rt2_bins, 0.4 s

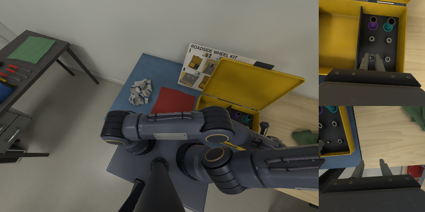R 233 -613 213, 0 0 -100, 0 -100 0, 46. L 295 -390 115, 46 0 -89, 0 -100 0, 18. Base. Head 21 67. Camera 26 17 787, 37 14 -92, 35 -94 0

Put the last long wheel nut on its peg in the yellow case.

0 128 128 128 128 128 128 148 128 129 123 128 128 128 255 128 128 128 128 128
